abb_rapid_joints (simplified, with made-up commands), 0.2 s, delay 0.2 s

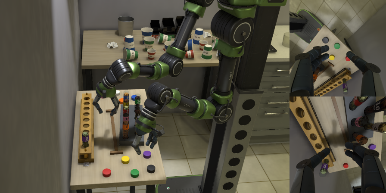R joints -38 23 90 -30 -86 -134, 549 80 1051, -1 0 -100, -97 23 1, 37, tips 0 -28 145, 12 26 146, -12 26 146. L joints 20 -8 131 -11 -86 -165, 412 365 1070, -1 -1 -100, 78 62 -1, 44, tips 0 31 145, 12 -30 147, -12 -30 147. Torso joints 771. Base. Camera 591 1386 1984, -14 -83 -54, -99 13 4
T_ROB_R: MoveAbsJ [-38.3,22.5,89.6,-30.0,-85.5,-133.6], v10, fine, tool0;
T_ROB_R: g_MoveTo 36.7;
T_ROB_R: Set_thumb [0.0,-27.6,145.0];
T_ROB_R: Set_index [11.5,26.3,146.3];
T_ROB_R: Set_middle [-11.5,26.1,146.4];
T_ROB_L: MoveAbsJ [20.1,-7.6,131.2,-11.4,-85.7,-164.7], v10, fine, tool0;
T_ROB_L: g_MoveTo 44.0;
T_ROB_L: Set_thumb [0.0,31.3,145.4];
T_ROB_L: Set_index [11.5,-29.8,146.6];
T_ROB_L: Set_middle [-11.5,-29.8,146.7];
Set_torso [771.5];
Set_base [0.0,0.0,0.0];

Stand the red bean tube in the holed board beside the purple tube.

T_ROB_R: MoveAbsJ [-36.5,6.1,111.5,-30.2,-90.3,-136.2], v500, fine, tool0;
T_ROB_R: g_MoveTo 36.9;
T_ROB_R: Set_thumb [0.0,-26.9,144.9];
T_ROB_R: Set_index [11.5,25.6,146.2];
T_ROB_R: Set_middle [-11.5,25.4,146.4];
T_ROB_L: MoveAbsJ [20.1,-7.6,131.1,-11.5,-85.6,-164.7], v10, fine, tool0;
T_ROB_L: g_MoveTo 44.2;
T_ROB_L: Set_thumb [0.0,31.3,144.9];
T_ROB_L: Set_index [11.5,-30.3,146.1];
T_ROB_L: Set_middle [-11.5,-29.9,146.6];
